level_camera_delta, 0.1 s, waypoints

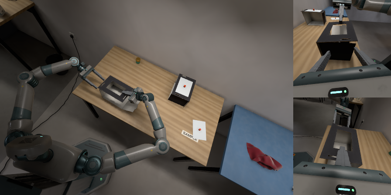R -71 1032 532, -71 56 42, 51 0 86, 0. L -288 1080 635, 77 46 -45, -41 -19 -89, 100. Base. Camera 1214, 10 90 43, 99 -11 0

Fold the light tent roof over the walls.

R501500500 L500471505479485516500 B500501500
